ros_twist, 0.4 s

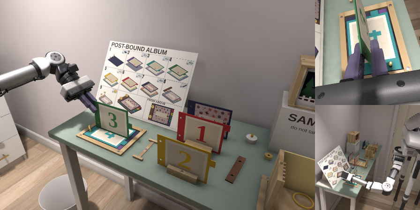R 674 96 95, -13 -78 -62, -99 17 0, 12. Base. Camera 131 -333 468, 83 29 -48, 34 -94 1

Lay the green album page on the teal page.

twist: {linear: {x: 0.005, y: 0.018, z: -0.060}, angular: {x: -0.80, y: 0.13, z: 0.00}}
gripper: {position: 0.012}
cmd_vel: {linear: {x: 0.000, y: 0.000}, angular: {z: 0.000}}
